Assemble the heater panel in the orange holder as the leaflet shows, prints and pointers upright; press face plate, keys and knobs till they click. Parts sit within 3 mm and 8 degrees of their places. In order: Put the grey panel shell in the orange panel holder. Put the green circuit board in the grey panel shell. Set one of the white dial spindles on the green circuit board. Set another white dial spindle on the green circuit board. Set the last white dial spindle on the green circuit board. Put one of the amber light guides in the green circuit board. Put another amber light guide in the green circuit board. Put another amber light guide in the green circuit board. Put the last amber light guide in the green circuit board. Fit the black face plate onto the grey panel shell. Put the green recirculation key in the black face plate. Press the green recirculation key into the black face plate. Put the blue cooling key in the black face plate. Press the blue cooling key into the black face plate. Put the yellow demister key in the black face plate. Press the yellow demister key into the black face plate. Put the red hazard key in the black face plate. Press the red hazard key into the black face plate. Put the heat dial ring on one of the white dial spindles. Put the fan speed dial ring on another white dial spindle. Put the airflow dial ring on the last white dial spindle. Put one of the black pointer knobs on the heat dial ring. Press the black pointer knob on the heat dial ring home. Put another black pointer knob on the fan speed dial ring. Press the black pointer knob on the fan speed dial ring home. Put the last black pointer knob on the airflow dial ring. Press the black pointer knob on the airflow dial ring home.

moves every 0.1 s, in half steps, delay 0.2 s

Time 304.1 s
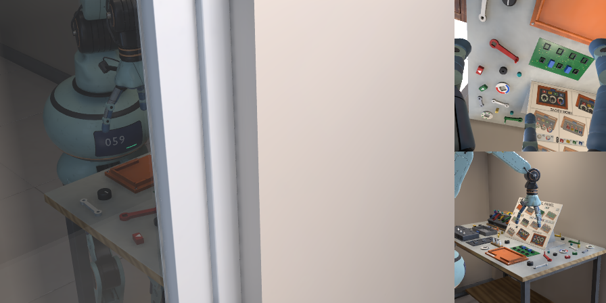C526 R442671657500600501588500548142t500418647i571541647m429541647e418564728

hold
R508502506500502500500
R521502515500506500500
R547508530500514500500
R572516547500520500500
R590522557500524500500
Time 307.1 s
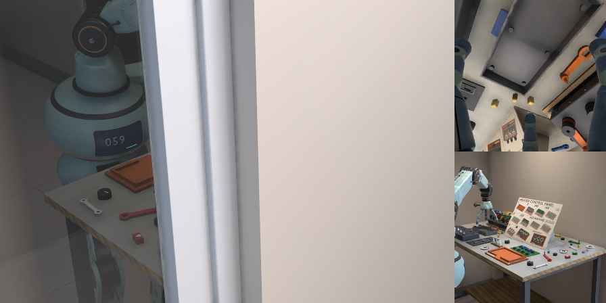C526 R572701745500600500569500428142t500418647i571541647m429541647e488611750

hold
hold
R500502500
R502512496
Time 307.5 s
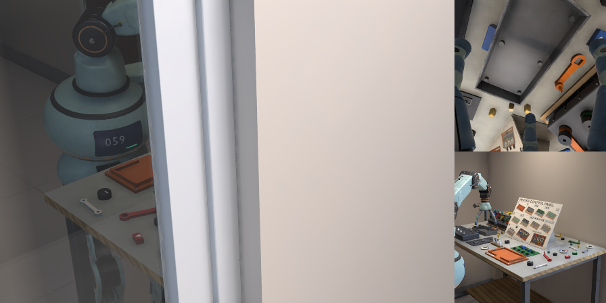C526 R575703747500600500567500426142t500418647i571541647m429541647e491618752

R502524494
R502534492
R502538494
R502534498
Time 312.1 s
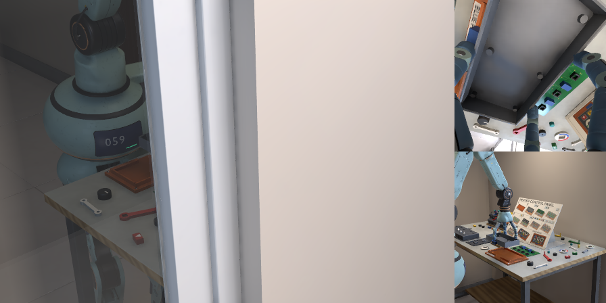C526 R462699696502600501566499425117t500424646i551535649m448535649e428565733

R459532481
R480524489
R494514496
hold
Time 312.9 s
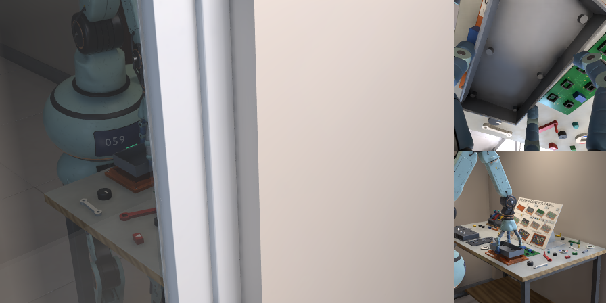C526 R448707690501600501566500425117t500424646i551535649m448535649e426567725

R500520500
R500520500
R500516500
R500514500
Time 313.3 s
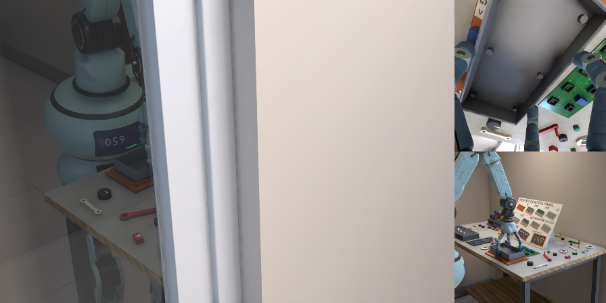C526 R448710690502600500566499425117t500424646i551535649m448535649e427569723

R500508500
hold
hold
R500502500t500513503i494493501m506493501
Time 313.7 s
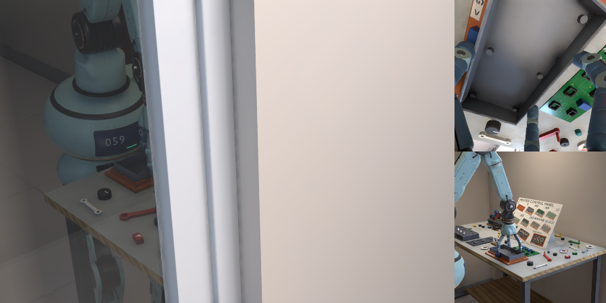C526 R448712690502600500566499425117t500424646i551535649m449535649e428570721

Rt500504501i498497500m502498500
Rt500499500i501500500m499500500
Rt500497500i503501501m497501501
Rt500495500i505502501m495502501
Rt500492499i515505499m485505499
Rt500496500i515504498m486504498
Rt500500501i511502497m489502497
Ri506500498
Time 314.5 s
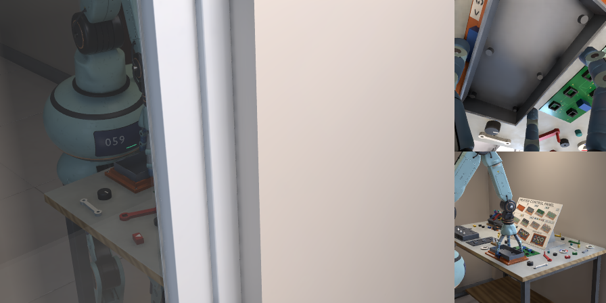C526 R448713690502600500566499425139t500415645i562540649m438540649e428570721

Rt500502501m497500499
R500496500t500508500i497497499m503498499
R500482500t500514500i491494499m509494499
R502466498t500512500i491495500m509494500
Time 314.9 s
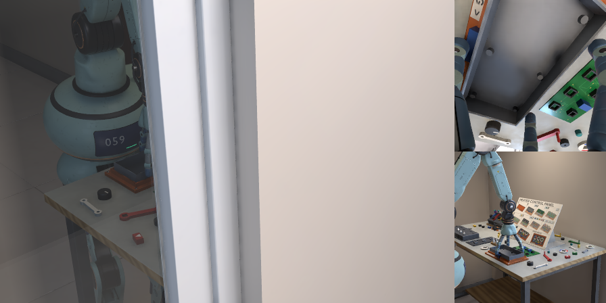C526 R448712690502600500566499425142t500417647i570540647m430540647e428570721

R504450492t500502500i491495499m509495499
R511442482t500493500i490495500m510494500
R521454467500502502500i490494500m510494500
R532472449502504502500i489494500m510494500
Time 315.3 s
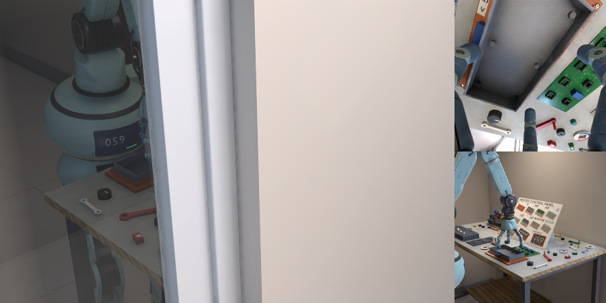C526 R449704688502600499566498425121t500427647i558533647m443533647e425567726

R538490441i490494500m510494500
R538500439500502500500i490494500m510494500
R538508439500502500500i490494500m510494500
R538514439500504500500i490494500m510494500
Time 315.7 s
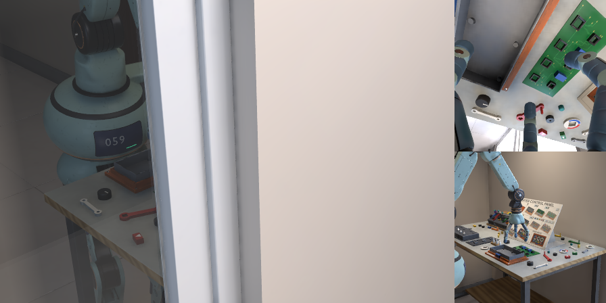C526 R456699678501600501565500424106t500421647i545526647m455526647e426567725

R536524445i490494500m511494500
R532530451498502500500i489494500m511494500
R521530465i489494500m511494500
R511526482i489494500m511494500
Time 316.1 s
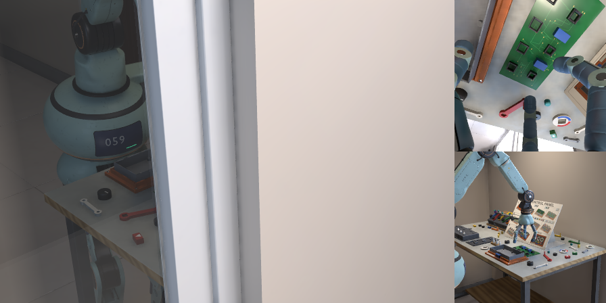C526 R465703665500600501563501422087t500421646i533519647m467519647e432575716

R502514494i489494500m511494500
Rt500507501i498499499m502499499
R500500500t500521501i494497497m506497497
Rt500520500i496497500m504497500
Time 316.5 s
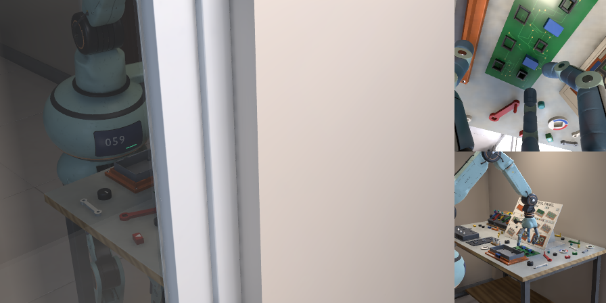C526 R467707661500600500563500422068t500421647i520512647m480512647e435579711

Rt500519499i498498501m503498501
Rt500515499i498499501m502499501
Rt500512499i498499500
Rt500512500
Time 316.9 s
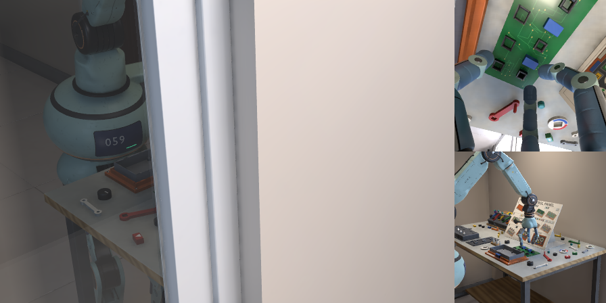C526 R467707661501600500563500422046t500446647i517510646m483510647e435579711

Rt500512500
Rt500512500
Rt500512500
Rt500512500
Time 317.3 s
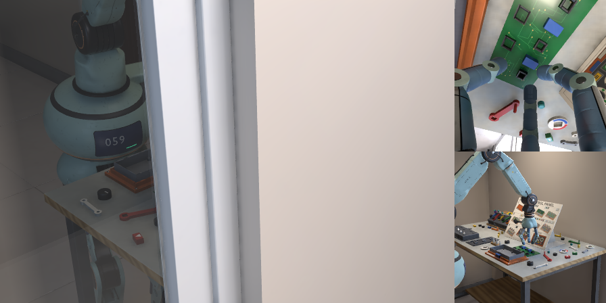C526 R467707662501600500563500422033t500462647i516509646m484509646e435579711

Rt500512500
Rt500504500i498499500m502499500
Rt500504498i492496497m508495497
Rt500505500i501500500m500500501
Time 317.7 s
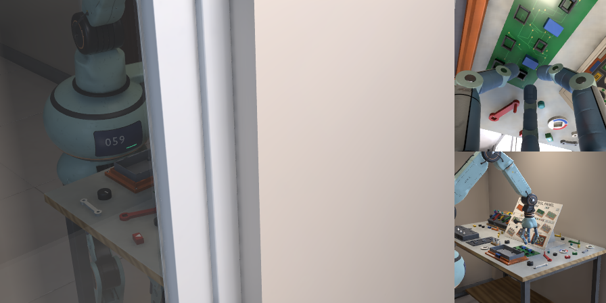C526 R467707662501600500563500422023t500477647i515509646m484509646e435579711

Rt500505499i497498498m503498498
Rt500502501i504502502m496502501
Rt500501501
hold
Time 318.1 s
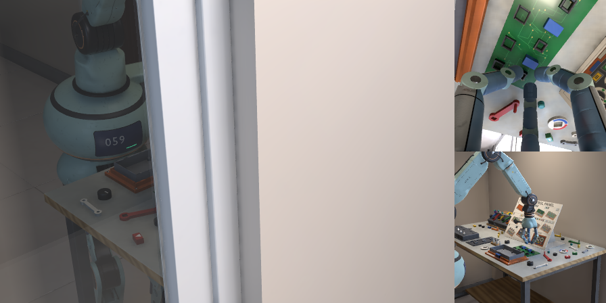C526 R467707662501600500563500422015t500482646i512507645m488507645e435579711

hold
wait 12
R500514500
R500530500
R500544500
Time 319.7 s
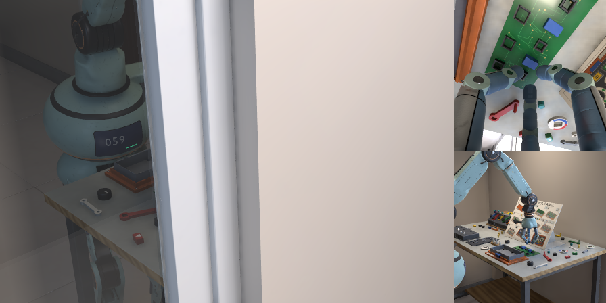C526 R467707662501600500563500422019t500482647i515509647m485509646e435579711

R500548500
R498540500
R498526500
R500514500
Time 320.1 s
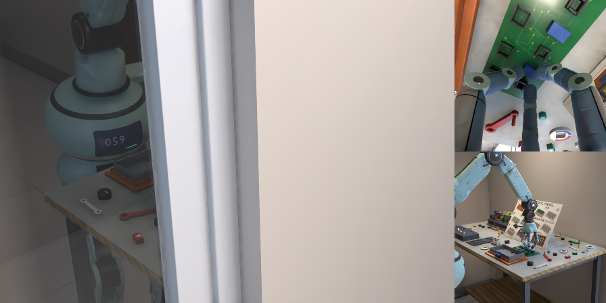C526 R467716662500600500563500422019t500482647i515509647m485509646e438584707

hold
Ri502501500m498501501
Rt500506499i501500500
hold
Rt500502499i500499500m500499500
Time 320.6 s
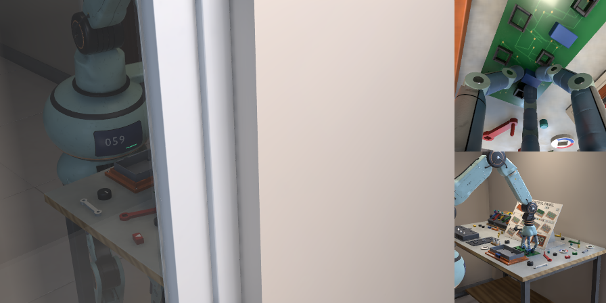C526 R467719662501600500563499422017t500482647i514508646m486508646e439586705

Rt500504498i495496498m504497498
Rt500505497i494496497m506496497
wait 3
R500486500
R498466502
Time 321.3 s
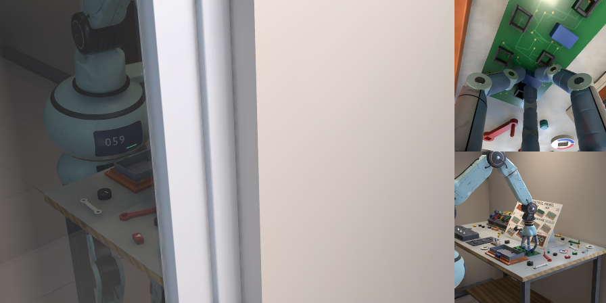C526 R467719662501600500563500422014t500485646i513507645m487508645e439586705

R492436508t500503499i496499499m504499499
R481416519
R456420544500498500500i495499498m504498498
R434440568502496500500i494498498m505497498
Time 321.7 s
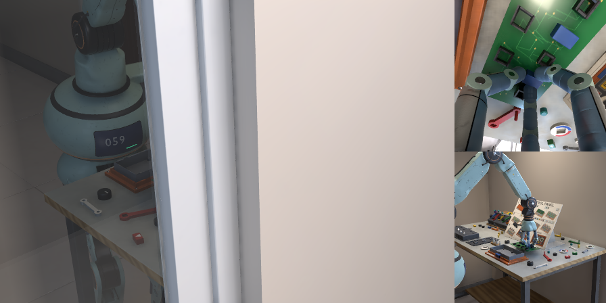C526 R465709663501600500563499422014t500485646i513508646m487508645e436581709

R419466581502496500500t500504498i493497497m506497497
R419492581500496502500
R432514568500496502500
R450530548
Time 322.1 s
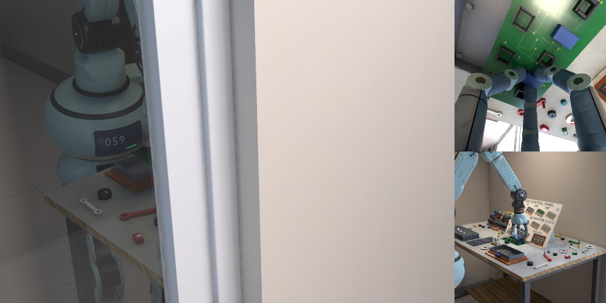C526 R450698677501600499565499424014t500486646i513508646m487508646e425568724

R473534525t500503499
R490528510t500502499i494498497m506498498
R498514504i495499497m505499498
Ri495499498
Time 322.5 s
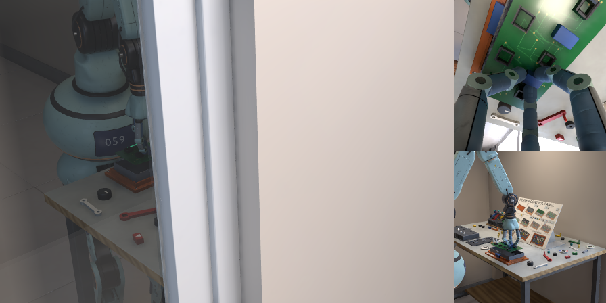C526 R441704686501600500566499425014t500485646i513508646m487508645e422565727

R500500500t500502499
hold
Rt500501500
hold
